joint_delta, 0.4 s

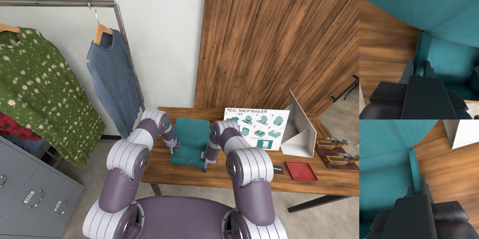R joints -10 56 42 82 14 -31 0, 495 -144 28, 53 -4 -85, -8 -100 0, 13. L joints -13 57 28 77 14 5 -5, 506 78 55, 21 -7 -97, -8 -100 6, 28. Torso joints 830. Base. Camera 20 5 905, 67 5 -74, 7 -100 0

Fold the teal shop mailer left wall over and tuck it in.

R502511500491495499502495 L478465660456492260521490 B500500500
